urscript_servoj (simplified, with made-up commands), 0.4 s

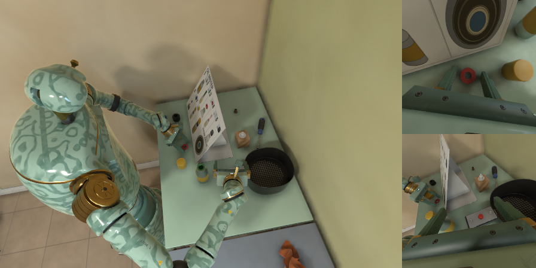R joints 48 62 -53 103 -84 46 -59, 518 -207 197, 38 76 -52, 89 -46 -2, 110. L joints 23 34 -53 114 48 -72 -149, 406 81 16, 38 -41 -83, -73 -68 0, 54. Torso joints 344. Base. Camera 276 -597 1071, 19 55 -82, 90 -42 -8
right: servoj([0.8447, 1.0775, -0.9259, 1.7943, -1.4673, 0.8093, -1.0358])
right: rq_move(0)
left: servoj([0.4001, 0.5960, -0.9211, 1.9881, 0.8331, -1.2618, -2.6091])
left: rq_move(129)
set_torso([0.344])
set_base([0.000, 0.000, 0.0000])

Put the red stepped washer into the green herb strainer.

right: servoj([0.8451, 1.0791, -0.9253, 1.7966, -1.4673, 0.8091, -1.0345])
left: servoj([0.4047, 0.5955, -0.9217, 2.0005, 0.8334, -1.2873, -2.5897])
left: rq_move(131)
